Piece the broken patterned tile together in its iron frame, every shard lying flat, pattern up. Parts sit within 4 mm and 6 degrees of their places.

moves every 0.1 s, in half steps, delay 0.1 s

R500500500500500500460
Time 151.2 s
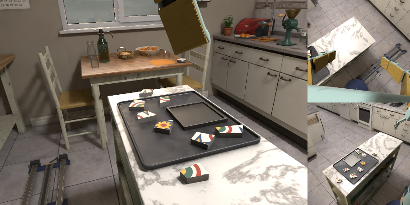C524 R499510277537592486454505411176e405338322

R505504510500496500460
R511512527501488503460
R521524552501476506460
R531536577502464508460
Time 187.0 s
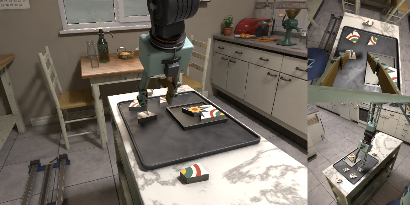C524 R499572416491589545596496527079e479382372

R467508495487528506500
R478506497490516505500
R490504501493506503500
hold
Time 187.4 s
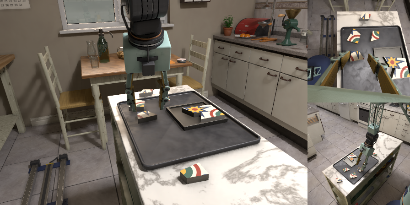C524 R493574415497592539600500509079e475380376

R500500500
hold
R500502500500500500500
R500516500
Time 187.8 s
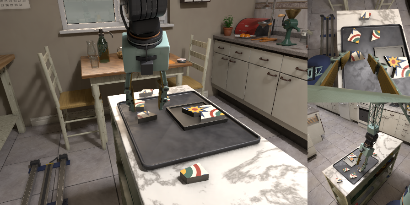C524 R493574415496592539600500509079e475380376

R500530500
R500534500
R500526500
R500514500
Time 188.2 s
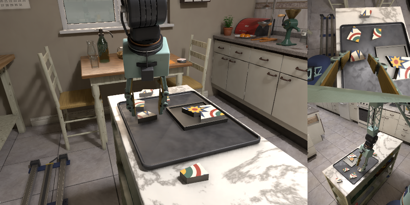C524 R493579415496592539600500509079e480385378

hold
R500502500
hold
hold
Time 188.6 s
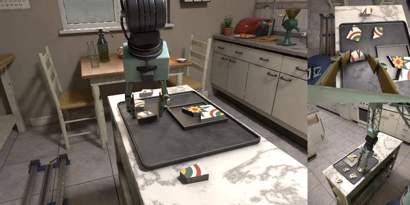C524 R493580415496592539600500509079e481386378

R498500499500500500482
hold
R500500500
hold
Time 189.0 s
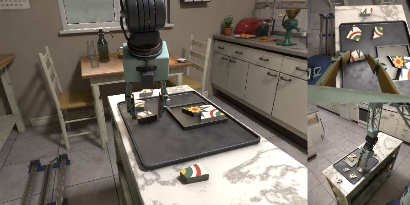C524 R493580415497592539600500509067e481386378

hold
hold
R500500500500500500493
R500500500500500500504
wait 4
R500476500
R502452501500498500500
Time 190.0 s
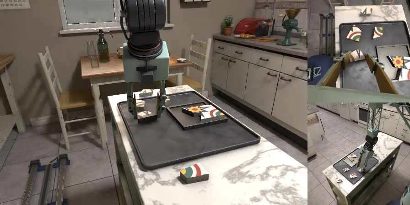C524 R493579415497592539600500509066e480384377

R503442502501490498500
R510454507502478497500
R520474510504462493500
R525488514508448488500
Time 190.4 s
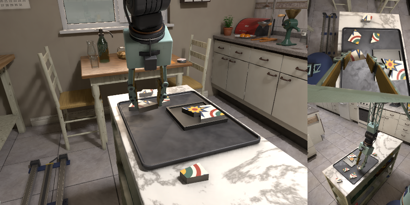C524 R495569416494592539597496524066e473377375

R531498515507440485500
R531498515507438485500
R531496515505438484500
R530498517505438482500
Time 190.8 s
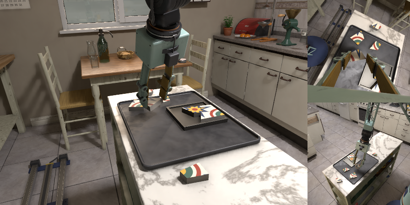C524 R501569419485591539576486563066e476380376

R530500517504438483500
R530500517502436482500
R531500515501434484500
R531500515498434484500
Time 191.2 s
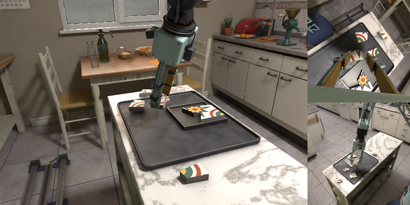C524 R507569422479592532537477590066e478383380

R531502515497434486500
R530502517495432485500
R530504517495432485500
R530504517494432487500
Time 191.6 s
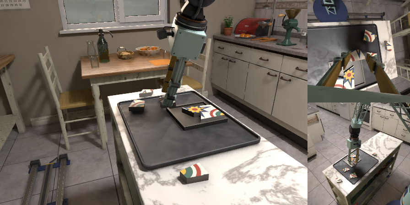C524 R513569426475595519488478597066e478387388

R531504515492432487500
R531504515489430488500
R528504516488430490500
R530506517485430490500
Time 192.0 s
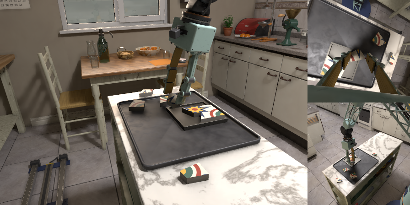C524 R519570429477597501441485580066e478391399

R530506517484430492500
R530506517481432492500
R531508515480432494500
R529506514477432495500
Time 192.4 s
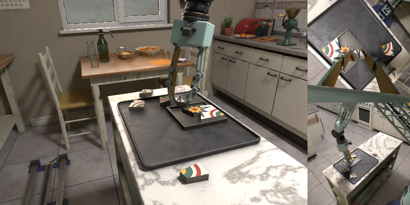C524 R526571432486597478407495537066e476396411

R526506515477436495500
R523508515479444496500
R517506511483458496500
R510504507488474497500
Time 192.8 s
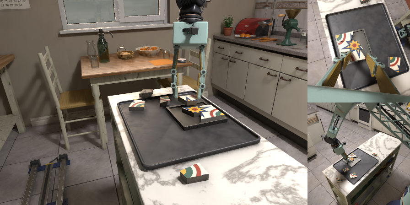C524 R531573435498593463400499503066e473402422

hold
R500500500498496499500
hold
hold
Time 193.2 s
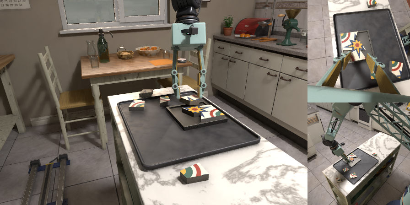C524 R531573435500592461400500499066e472402424

hold
R498502499
R498506499
R499510497
R501510498
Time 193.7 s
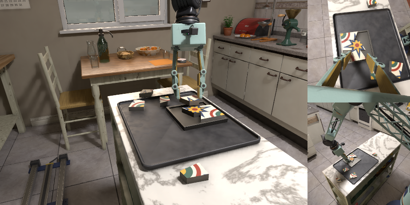C524 R531573435500592461400500500066e473403424

R503510499
R504508498
R502510497
R501508498
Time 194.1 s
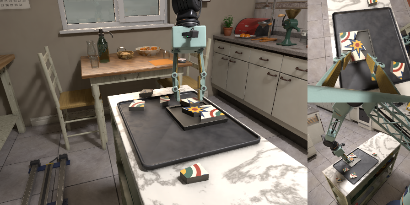C524 R531576434500592461400499500066e474404424

R500508500
R500508500
R497508501
R497506501
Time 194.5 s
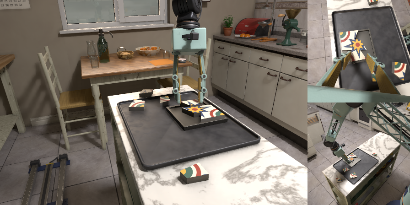C524 R531577434500592461400500500066e474405425

R497504501
R500504500
hold
hold
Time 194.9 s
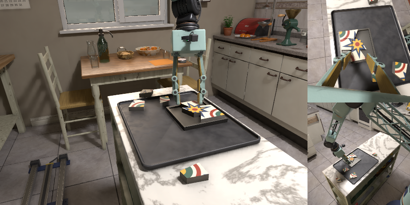C524 R531578434500592461400500500066e474406425

R500502500500500500510
R500502500500500500506
hold
hold
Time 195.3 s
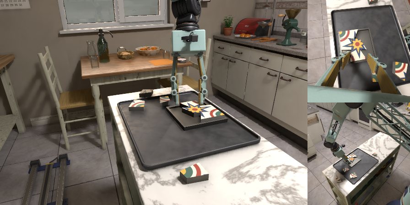C524 R531579434500592461400500500073e474406425

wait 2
R500486500
R500472500
R491464499502498497500
R478468500507496493500
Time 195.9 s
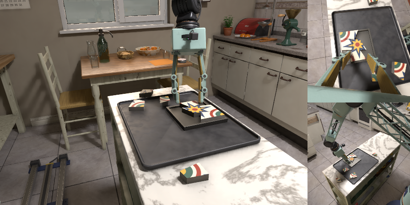C524 R531575434500592462400500500073e472402424

R454476501516496487500
R430484502525494483495
R413492501534496481500
R410496503539498485500
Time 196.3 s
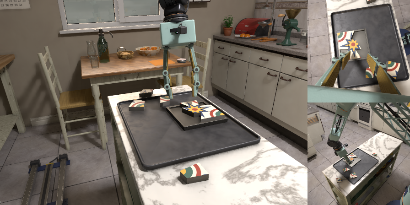C524 R518571434513596477401513497072e461387419

R410500503543502492500
R412502503545504501500
R433502500536506504500
R460506495523508505500
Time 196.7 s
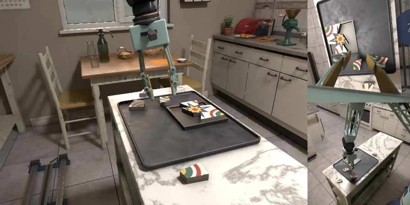C524 R502570435518598502402518501068e455375409

R474514495516506505500
R476518494512504503500
R472514496512504503500
R467512500514504504500
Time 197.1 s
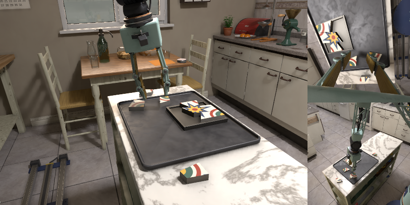C524 R498570435517598513402516508068e456375406

R467510500513504506500
R471508500513504506500
R462510499521506509500
R443514499533512512500
